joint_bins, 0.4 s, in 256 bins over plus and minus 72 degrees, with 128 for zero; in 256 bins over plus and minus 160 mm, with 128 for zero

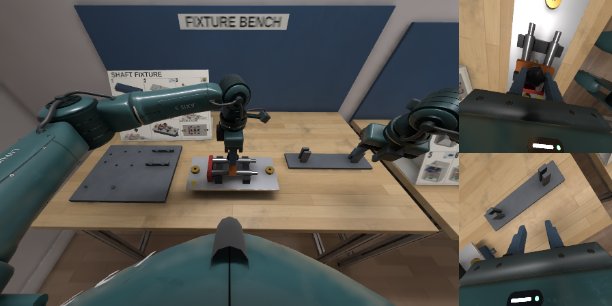R joints 70 83 -68 122 -112 83 63, 431 -398 152, 37 -17 -91, -40 -92 1, 38. L joints 86 12 -86 87 -94 93 -14, 454 -10 122, 0 0 -100, -100 -1 0, 35. Torso joints 426. Base. Head 0 46. Camera 110 0 491, 70 0 -72, 0 -100 0

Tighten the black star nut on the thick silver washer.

128 128 128 128 128 128 128 89 129 128 126 127 129 127 43 0 128 128 128 128 128 128
